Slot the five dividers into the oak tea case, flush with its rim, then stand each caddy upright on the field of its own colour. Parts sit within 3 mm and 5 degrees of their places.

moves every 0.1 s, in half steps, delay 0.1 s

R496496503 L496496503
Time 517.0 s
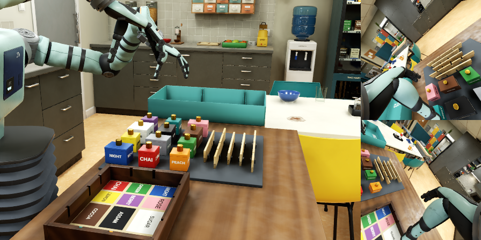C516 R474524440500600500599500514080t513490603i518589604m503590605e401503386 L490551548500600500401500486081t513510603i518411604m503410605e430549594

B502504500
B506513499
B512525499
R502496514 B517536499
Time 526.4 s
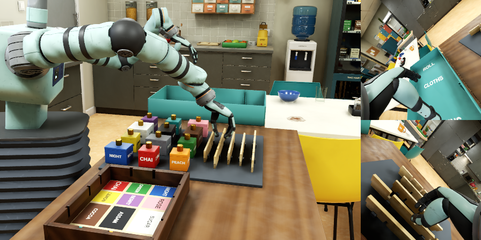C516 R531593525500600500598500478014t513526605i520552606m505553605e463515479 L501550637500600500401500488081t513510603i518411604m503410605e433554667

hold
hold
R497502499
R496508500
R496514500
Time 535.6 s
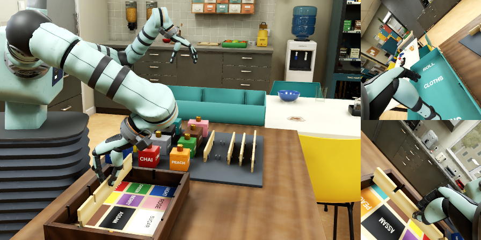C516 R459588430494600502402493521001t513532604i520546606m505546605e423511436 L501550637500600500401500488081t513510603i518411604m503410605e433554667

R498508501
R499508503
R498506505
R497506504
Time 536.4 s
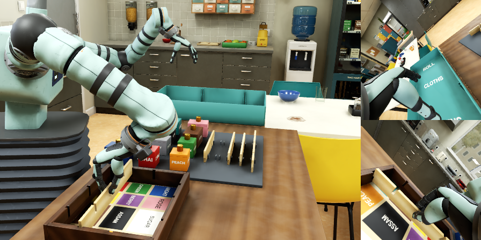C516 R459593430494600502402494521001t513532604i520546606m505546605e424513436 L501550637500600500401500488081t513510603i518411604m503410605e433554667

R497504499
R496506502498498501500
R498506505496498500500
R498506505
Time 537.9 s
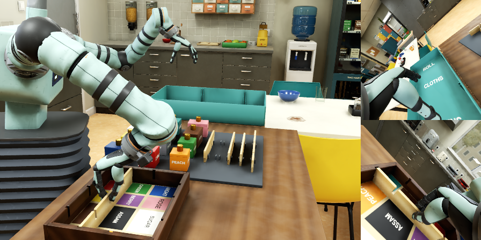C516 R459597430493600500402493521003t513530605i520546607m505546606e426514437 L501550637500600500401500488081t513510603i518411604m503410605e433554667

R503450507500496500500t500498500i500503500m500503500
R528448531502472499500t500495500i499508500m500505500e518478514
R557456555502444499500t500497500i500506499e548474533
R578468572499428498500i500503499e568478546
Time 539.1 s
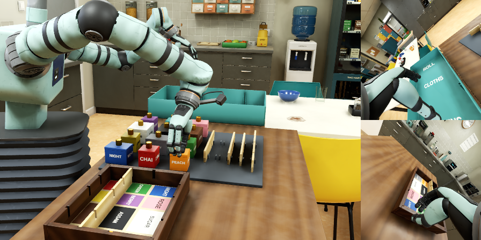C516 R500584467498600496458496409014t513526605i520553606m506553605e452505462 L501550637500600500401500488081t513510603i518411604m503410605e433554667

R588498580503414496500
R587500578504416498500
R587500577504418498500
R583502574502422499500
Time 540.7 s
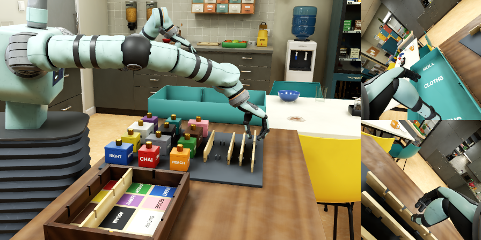C516 R556591516500600500597500478014t513526605i520553606m506553605e468526490 L501550637500600500401500488081t513510603i518411604m503410605e432554667

R497504499500500500500
hold
hold
hold
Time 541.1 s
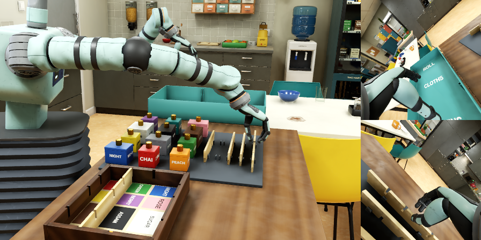C516 R556593516500600500598500478014t513526605i520553606m506553605e468527491 L501550637500600500401500488081t513510603i518411604m503410605e432554667

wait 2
R495496498
R494496496
R495496498
hold
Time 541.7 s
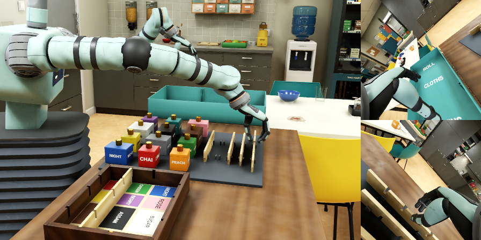C516 R556593515500600500598500478014t513526605i520553606m506553605e468527490 L501550637500600500401500488081t513510603i518411604m503410605e432554667

hold
R494504501
R494512501
R496518500
R496522500
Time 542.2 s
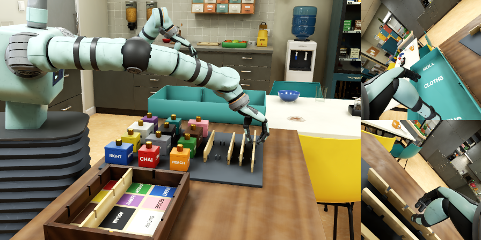C516 R556594516500600500598500478014t513526605i520553606m506553605e468528490 L501550637500600500401500488081t513510603i518411604m503410605e432554667

R495518498
R496510497
hold
R496498500
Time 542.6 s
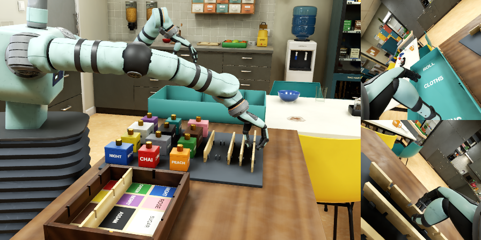C516 R556599516500600500598500478014t513526605i520553606m506553605e468531491 L501550637500600500401500488081t513510603i518411604m503410605e432554667

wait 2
Rt500504500i500497500m500497500
Rt500506500i500494500m500494500
Rt500506500
Rt500506500i500494500m500494500
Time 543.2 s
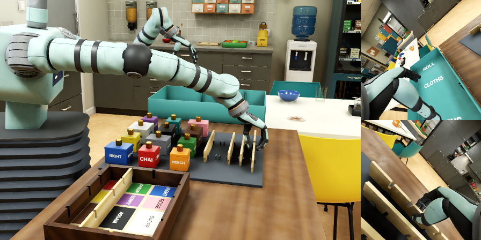C516 R556599516500600500598500478009t513529605i520551606m506550606e468531491 L501550637500600500401500488081t513510603i518411604m503410605e432554667

Ri500494500m500498500
Rt500503499i500498499m500498499
Rt501509497i499496498m499496498
Rt501515494i498494497m499493497
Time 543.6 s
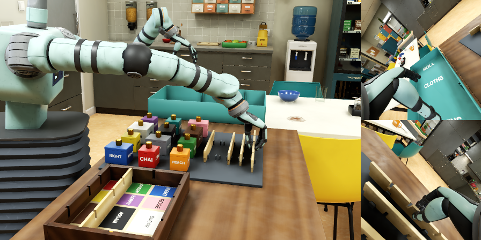C516 R555599516500600500598500478003t513531606i520546606m506547606e468531491 L501550637500600500401500488081t513510603i518411604m503410605e432554667

Rt502518493i498493497m499492496
hold
Rt502515494i499492497
Rt503515494
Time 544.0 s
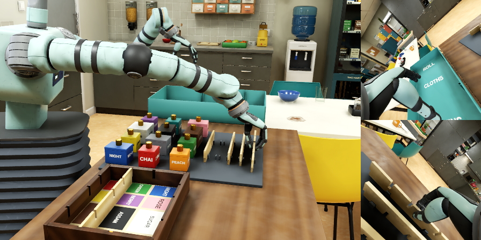C516 R556599516500600500598500478001t513533605i520547606m505547606e468531491 L501550637500600500401500488081t513510603i518411604m503410605e432554667

hold
hold
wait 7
R496468500
R494440496
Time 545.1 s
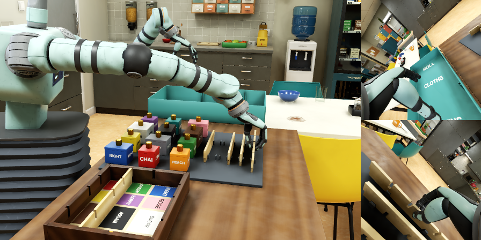C516 R556599516500600500598500478001t513533605i521546606m505546606e468531491 L501550637500600500401500488081t513510603i518411604m503410605e432554667

R476430476
R455434455
R436450433
R423470419
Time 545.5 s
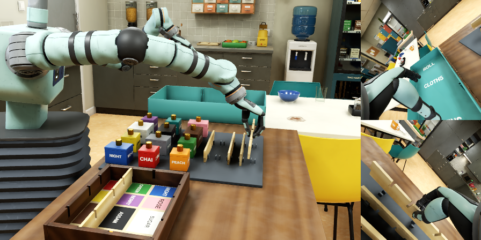C516 R551586511500600500598500478001t513533605i521546606m505546606e465519481 L501550637500600500401500488081t513510603i518411604m503410605e432554667

R417482411
R416488409
R416490409
R414492410
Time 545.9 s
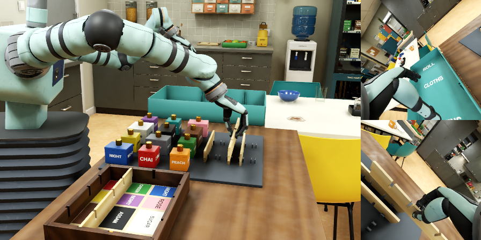C516 R534582492501600500598499478001t513533605i521546606m505546606e452510460 L501550637500600500401500488081t513510603i518411604m503410605e432554667

R412496406
R412498406
R412498406
R413498408
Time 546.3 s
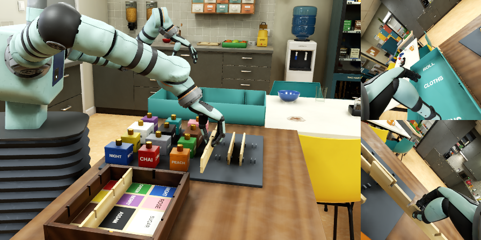C516 R516581472501600500598499478001t513533605i521547606m505546606e432508442 L501550637500600500401500488081t513510603i518411604m503410605e432554667

R415498412
R418498415
R421498416
R423500419
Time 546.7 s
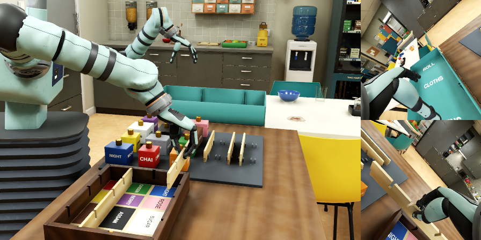C516 R497581452500600500598500478001t513533605i521547606m505546606e410509432 L501550637500600500401500488081t513510603i518411604m503410605e433554667

R428500426
R436500433
R448500445e449506500
R459500460e462508500
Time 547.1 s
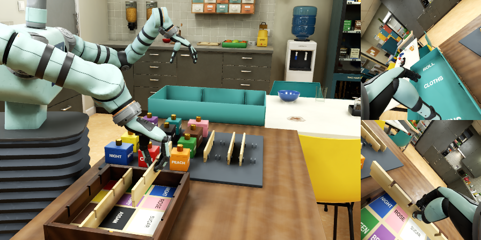C516 R482582435500600500598500478001t513533605i521547606m505546606e391510430 L501550637500600500401500488081t513510603i518411604m503410605e433554667

R471500471
R480500481
R485502487
R488502493
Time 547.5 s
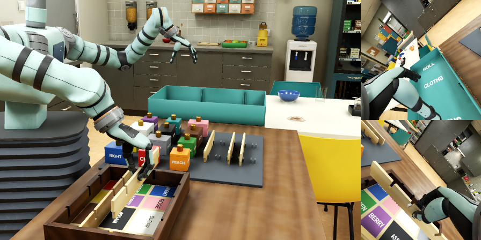C516 R475583427500600500598500478001t513533605i521547606m505546606e384511430 L501550637500600500401500488081t513510603i518411604m503410605e432554667

R492500497
R496500500
hold
hold
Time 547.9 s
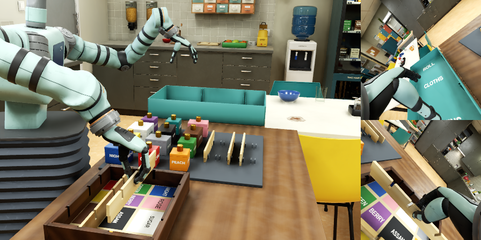C516 R474584426500600500598500478001t513533605i521547606m505546606e383511430 L501550637500600500401500488081t513510603i518411604m503410605e433554667

R499496503
hold
R498498501
R496504502499498498500
R497510504498496496500
R497506504500496496500
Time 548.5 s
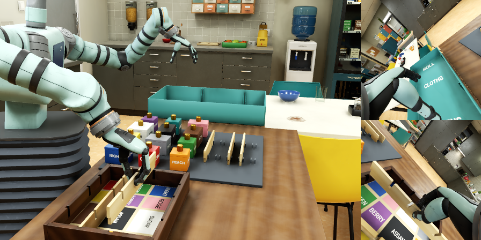C516 R474585426500600500598500479001t513533605i521547606m505546606e384511430 L501550637500600500401500488081t513510603i518411604m503410605e433554667

hold
hold
hold
hold
R500496504
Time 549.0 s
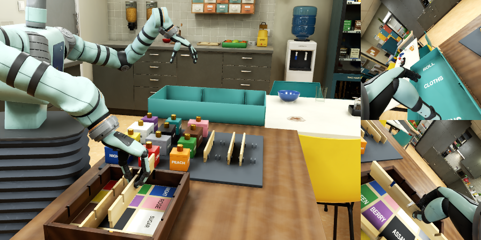C516 R474586426502600500598498480001t513533605i521547606m505546606e383511430 L501550637500600500401500488081t513510603i518411604m503410605e433554667

hold
hold
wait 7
R497496499502500499500
R496500500
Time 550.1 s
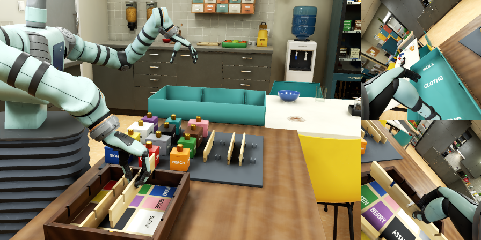C516 R474586427502600500598498480001t513533605i521547606m505546606e384511430 L501550637500600500401500488081t513510603i518411604m503410605e433554667

R496504500501500497500
R498506501e512492501
R498506501e516488501
R499508503
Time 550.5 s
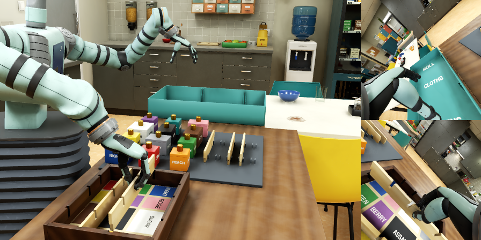C516 R474588426503600501598497480001t513533605i521547606m505546606e384510431 L501550637500600500401500488081t513510603i518411604m503410605e433554667

R497506504
R496506502
R496508502
R499508503
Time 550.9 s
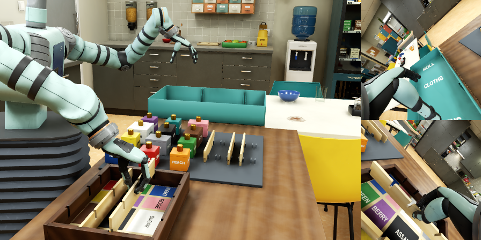C516 R474590426503600501598497480001t513533605i521547606m505546606e386509430 L501550637500600500401500488081t513510603i518411604m503410605e433554667

R499506503
R499506503
R498506501
R497504499
